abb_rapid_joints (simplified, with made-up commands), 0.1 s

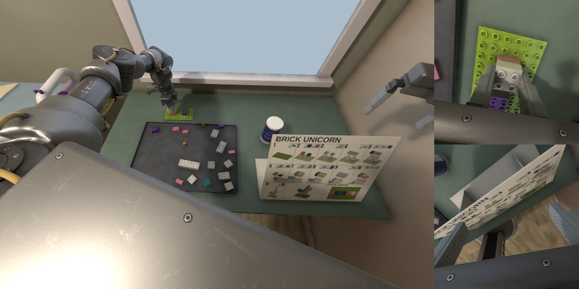R joints 130 30 -127 96 -72 33 150, 543 -287 387, 0 0 -100, 0 -100 0, 110. L joints 78 36 -112 39 -63 15 30, 602 505 47, 0 0 -100, 93 36 0, 30. Torso joints 763. Head 23 58. Camera 113 27 694, 48 20 -85, 39 -92 0
T_ROB_R: MoveAbsJ [130.5,29.7,-127.0,96.4,-71.9,32.5,150.4], v10, fine, tool0;
T_ROB_R: g_MoveTo 110.0;
T_ROB_L: MoveAbsJ [78.4,35.9,-112.2,39.4,-63.3,15.2,30.3], v10, fine, tool0;
T_ROB_L: g_MoveTo 30.3;
Set_torso [763.0];
Set_head [22.9,58.4];

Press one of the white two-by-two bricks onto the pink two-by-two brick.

T_ROB_L: MoveAbsJ [78.3,35.2,-112.7,37.8,-63.3,16.1,29.8], v80, fine, tool0;
T_ROB_L: g_MoveTo 24.7;
